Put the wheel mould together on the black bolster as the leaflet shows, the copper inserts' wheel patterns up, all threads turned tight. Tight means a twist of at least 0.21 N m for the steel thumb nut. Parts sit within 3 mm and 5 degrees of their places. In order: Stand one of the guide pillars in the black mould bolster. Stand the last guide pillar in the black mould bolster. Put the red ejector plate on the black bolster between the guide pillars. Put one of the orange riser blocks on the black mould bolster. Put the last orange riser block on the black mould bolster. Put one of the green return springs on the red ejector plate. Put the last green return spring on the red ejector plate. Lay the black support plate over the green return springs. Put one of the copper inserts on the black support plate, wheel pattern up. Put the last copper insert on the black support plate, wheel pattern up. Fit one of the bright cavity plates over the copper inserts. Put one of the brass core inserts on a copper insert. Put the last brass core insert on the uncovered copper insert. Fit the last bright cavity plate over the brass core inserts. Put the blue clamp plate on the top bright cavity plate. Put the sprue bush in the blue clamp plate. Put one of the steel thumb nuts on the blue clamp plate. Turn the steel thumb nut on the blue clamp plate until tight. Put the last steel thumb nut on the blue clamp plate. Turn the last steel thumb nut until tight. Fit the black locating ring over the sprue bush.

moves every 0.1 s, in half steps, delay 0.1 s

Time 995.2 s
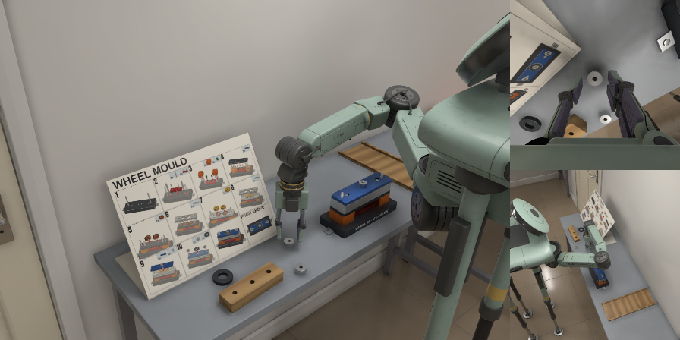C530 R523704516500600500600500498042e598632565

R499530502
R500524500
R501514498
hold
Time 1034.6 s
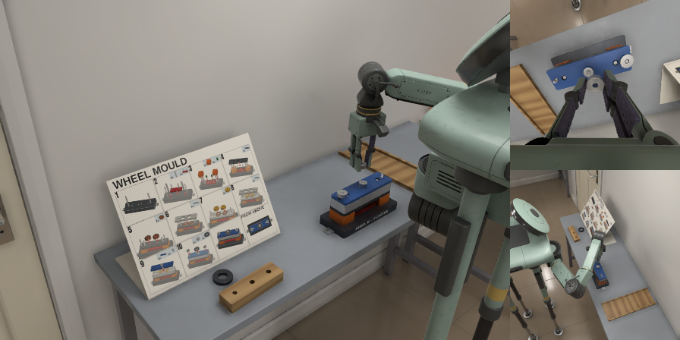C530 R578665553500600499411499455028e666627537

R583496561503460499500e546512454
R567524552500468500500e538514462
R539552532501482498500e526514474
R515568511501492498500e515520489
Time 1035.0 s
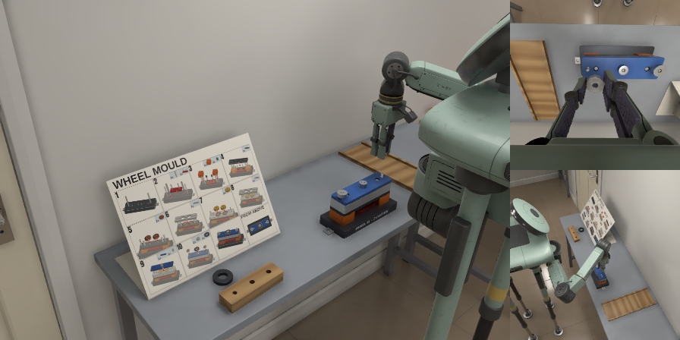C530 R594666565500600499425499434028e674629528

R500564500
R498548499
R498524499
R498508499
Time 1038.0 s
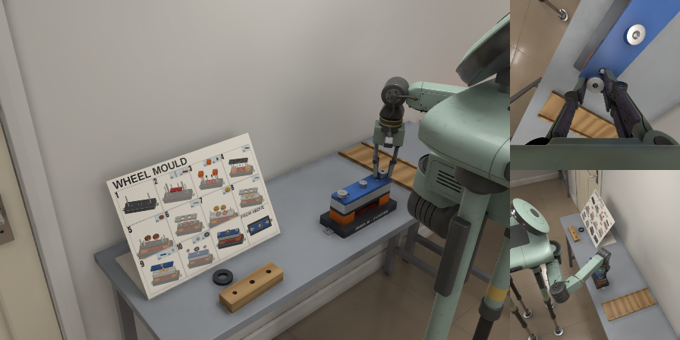C530 R595682565500600500407500536028e675625524

R498502499500626500500e500500500
R498502499500624500500e499502502
R498502499500626500500e501504503
R498502499500624500500e500498500
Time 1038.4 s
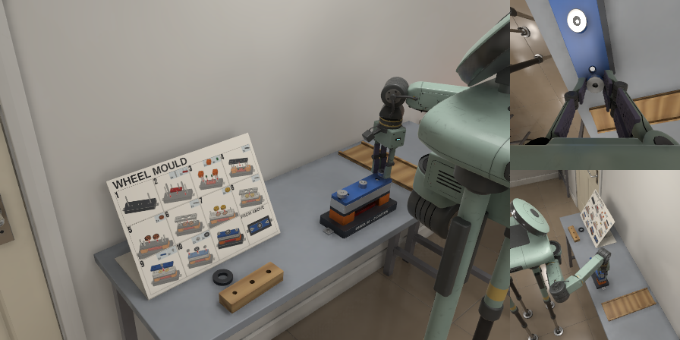C530 R595682565500600500482500598028e675624524

R498502499500624500500e501504503
R498502499500626500500e500498500
R498502499499624502500e503504499
R498502499500622500500e499502502
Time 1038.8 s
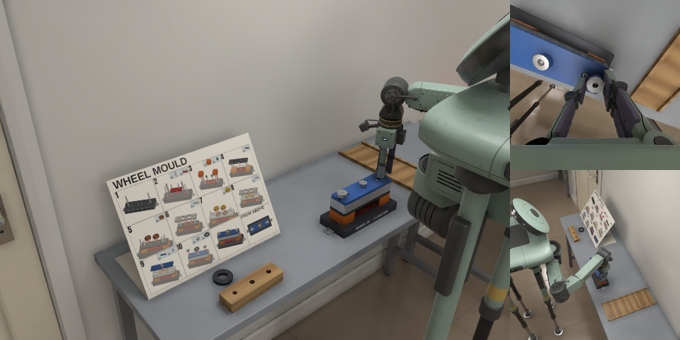C530 R595682565500600500564500577028e675624524

R498502499500626500500e499500502
R497502501500626500500e501504503
R497502501500626500500e500498500
R497500501499624502500e502506501
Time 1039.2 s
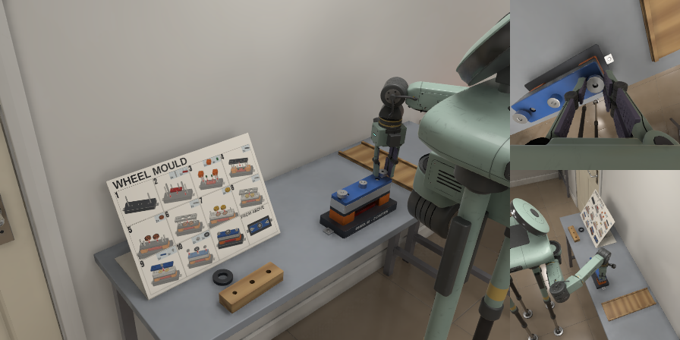C530 R594682565500600500600500508028e675624524

R500502500500622500500e500500500
R499502502500626500500e502502501
R499502502500626500500e502504501
R499502502500624500500e501498498
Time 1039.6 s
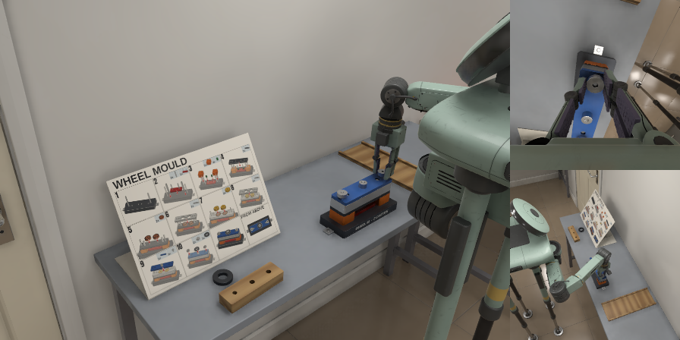C530 R595682566500600500560500420028e675624524

R500502500500616500510
R500502500500578500500
R497500501500526500500
R499500502500458500500e506526511
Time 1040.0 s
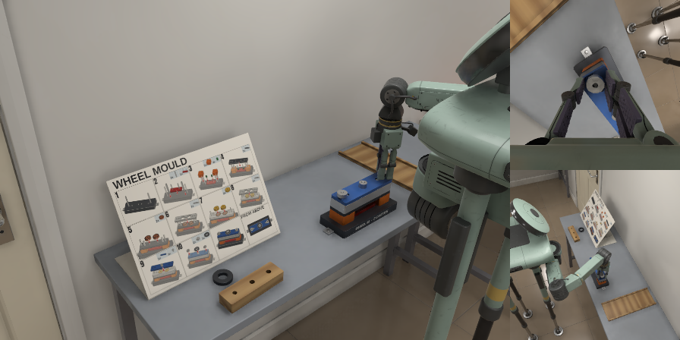C530 R594683566500600500510500401038e674620523

R500500500502406501500
R501500498500380500500
R498500499500374500500
R498500499500374500500
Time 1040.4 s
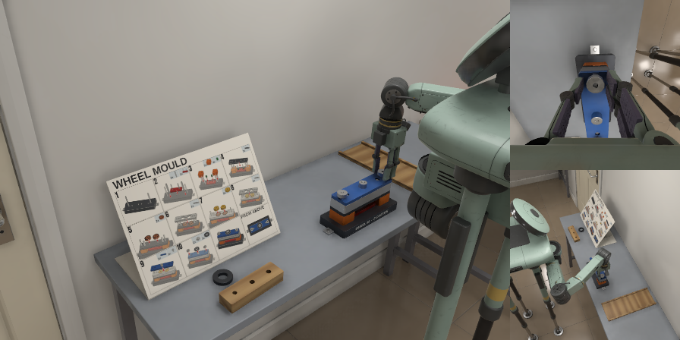C530 R594682565500600500568500427038e675628526

R500500500500376500500
R501500498500376500500e499518508
R500500500500376500500e498504504
R501500498500376500500e501496498
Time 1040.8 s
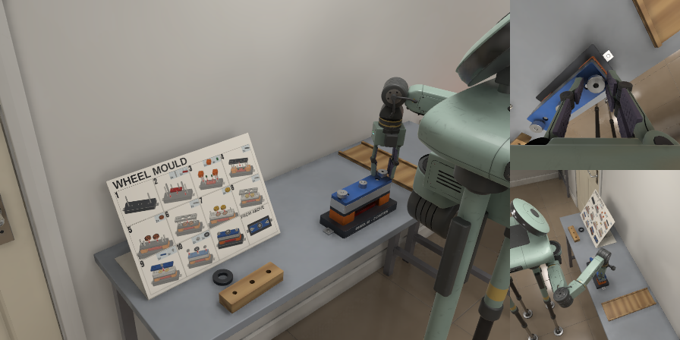C530 R594682565500600500598500518038e676636529

R500500500500376500500e499492497
R500500500500378500500e501496498
R501500498500378500500e501498498
R501500498500376500500e502504501
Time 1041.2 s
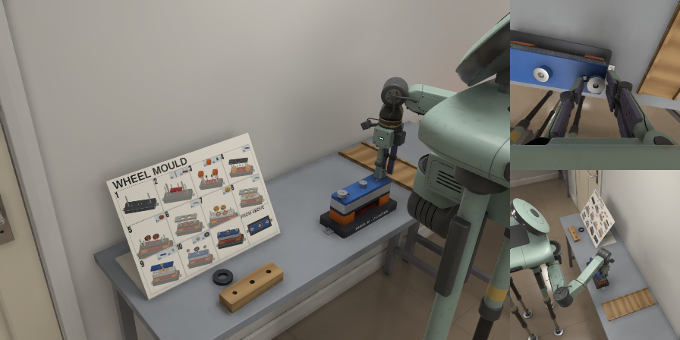C530 R594682565500600500548500588038e676636529

R502500501500374500500e500500500
R502500501502374501500e500504500
R502500501500376500500e501498498
R500500500500374500500e499502502
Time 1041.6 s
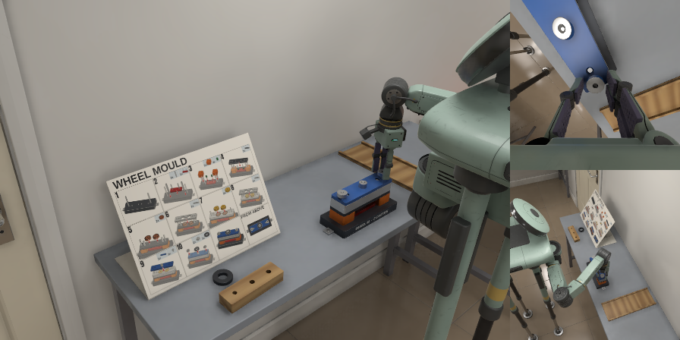C530 R595682565500600500462500592038e676636529

R500500500500374500500e500500500
R500500500500374500500e502504501
R502500501500378500500e501498498
R499500502500376500500e500500500
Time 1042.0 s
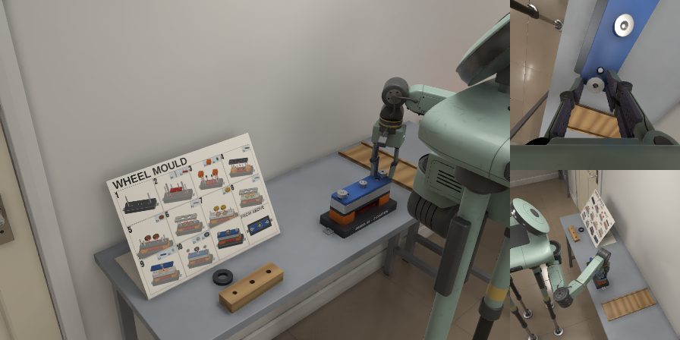C530 R595682565500600500404500527038e676636529

R499500502500376500500e499490497
R499500502500374500500e499502502
R500500500500384500486
R500500500500424500500
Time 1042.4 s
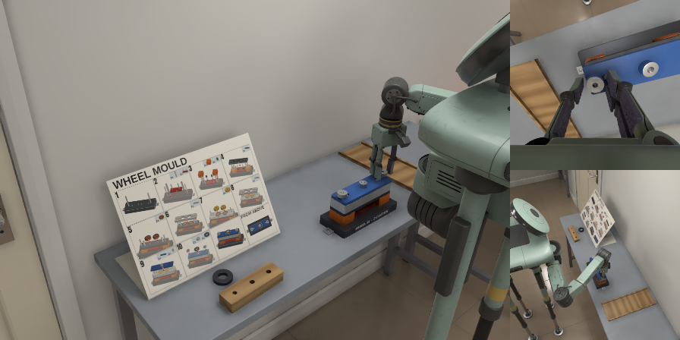C530 R595682565500600500417500444037e676638529

R500500500500476500500
R500500500500544500500
R500500500500596500500e501456483
R501502498500620500500
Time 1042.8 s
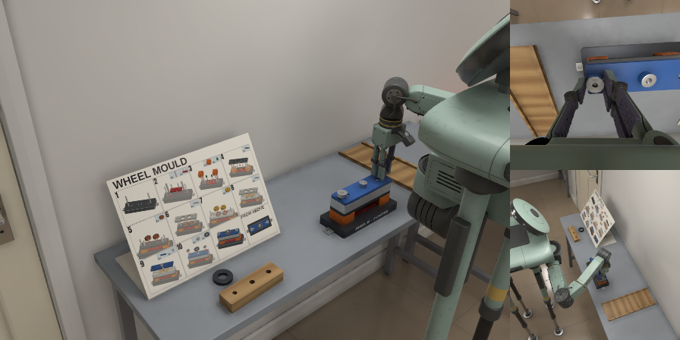C530 R595682565500600500408500461028e676636529

R501502498500624500494
R501502498500626500500
R501500498498624499500e495464487
R499500497498624499500e495474491
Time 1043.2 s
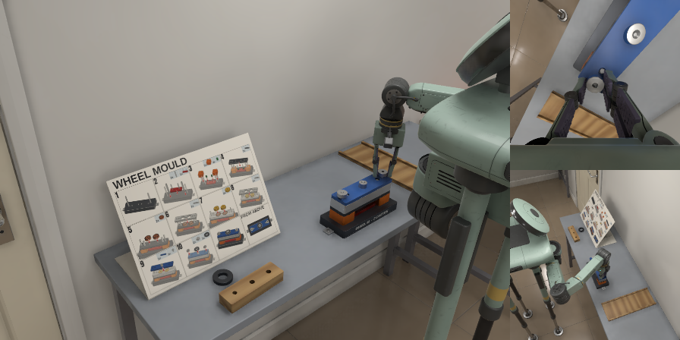C530 R595682565500600500412500547028e675626524

R499500497498624499500e496490498
R499502497500626500500e497490497
R499502497500624500500e499504502
R498502499500626500500e497498501
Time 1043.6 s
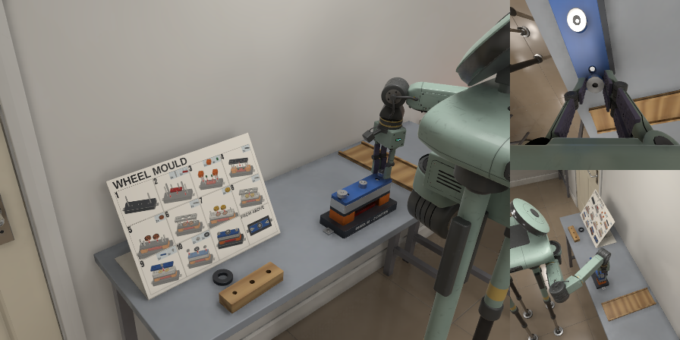C530 R595682565500600500481500598028e675624524

R498502499498624499500e500504504
R498502499500624500500e501502503
R498502499500622500500e500500500
R498502499499622502500e502506501
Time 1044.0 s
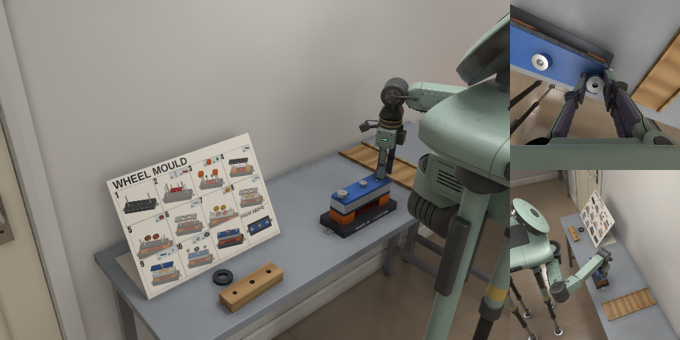C530 R595683565500600500565500576028e675624524

R497502501499624502500e501498498
R497502501500624500500e500504504
R497502501500626500500e499500502
R497502501499626502500e499504502
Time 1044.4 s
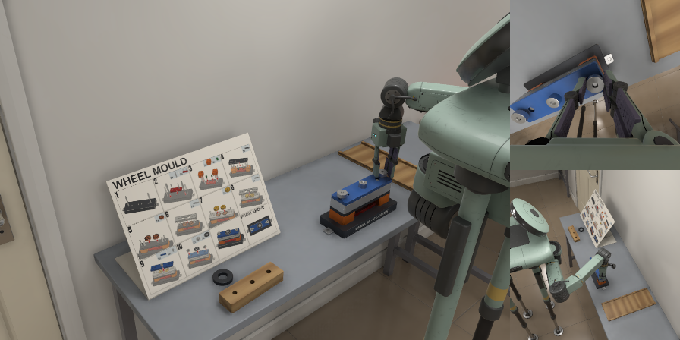C530 R595683565500600500600500497028e675624524

R497502501500622500500e501506503
R499502502500626500500e499502502
R499502502500624500500e504506502
R499502502500626500500e499492497
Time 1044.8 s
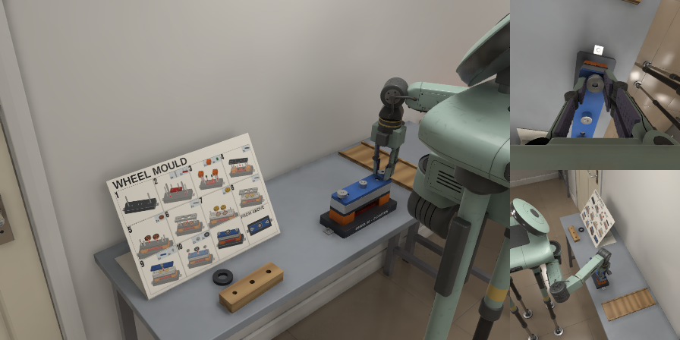C530 R595683565500600500561500421028e675624524

R499502502500618500510
R499502502502576501500
R499500502502530501500
R500500500500506500500
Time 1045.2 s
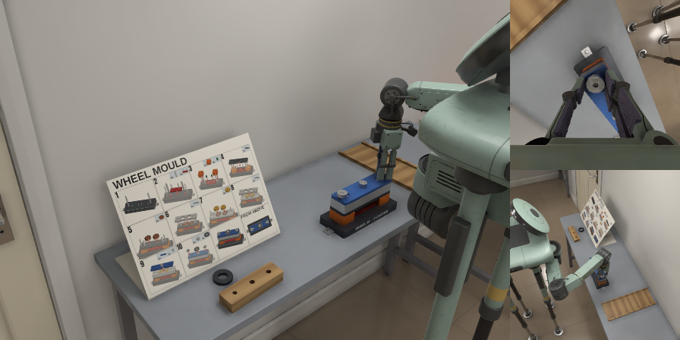C530 R594683566500600500508500400038e674620522

hold
hold
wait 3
R500500500500450500500
R500500500500400500500e510552522
